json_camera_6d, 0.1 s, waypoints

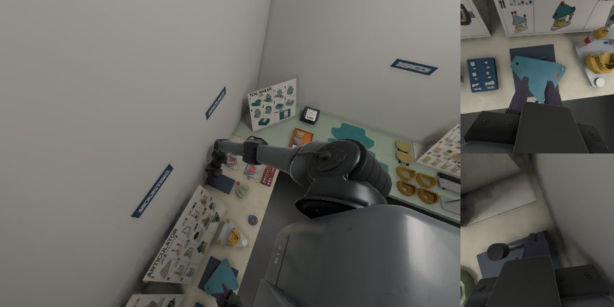R -131 181 1005, -31 78 54, -82 -51 27, 4. L -36 603 666, -32 19 93, 66 -66 36, 32. Base. Camera 1019, 0 -48 -88
{"right": {"position": [-0.131, 0.181, 1.005], "rotation": [-0.489, 0.358, -0.796, -0.817, -0.507, 0.274], "gripper": 0.004}, "left": {"position": [-0.036, 0.603, 0.666], "rotation": [-0.683, -0.725, -0.088, 0.657, -0.663, 0.360], "gripper": 0.032}, "base": [0.000, 0.000, 0.000]}

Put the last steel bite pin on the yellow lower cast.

{"right": {"position": [-0.131, 0.170, 0.983], "rotation": [-0.489, 0.358, -0.795, -0.817, -0.507, 0.274], "gripper": 0.000}, "left": {"position": [-0.035, 0.603, 0.667], "rotation": [-0.681, -0.727, -0.087, 0.659, -0.660, 0.360], "gripper": 0.032}, "base": [0.000, 0.000, -0.001]}
